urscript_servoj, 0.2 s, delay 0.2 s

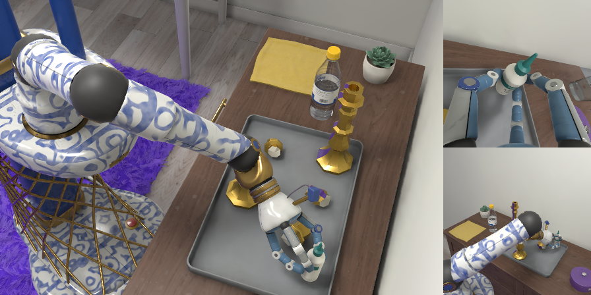R joints 14 60 44 101 43 -58 31, 740 101 884, 85 -19 -50, -16 -98 9, 34, tips 0 -36 149, 16 10 146, -18 9 148. Torso joints 521. Base. Camera 939 -371 1835, -42 47 -77, 74 67 0
servoj([0.2476, 1.0413, 0.7761, 1.7591, 0.7507, -1.0170, 0.5429])
rq_move(194)
set_thumb([0.000, -0.036, 0.149])
set_index([0.016, 0.010, 0.146])
set_middle([-0.018, 0.009, 0.148])
set_torso([0.521])
set_base([0.000, 0.000, 0.0000])

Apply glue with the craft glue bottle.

servoj([0.2640, 1.1207, 0.7815, 1.7078, 0.7018, -0.9996, 0.6462])
rq_move(221)
set_thumb([0.000, -0.026, 0.147])
set_index([0.015, 0.003, 0.145])
set_middle([-0.017, 0.006, 0.147])
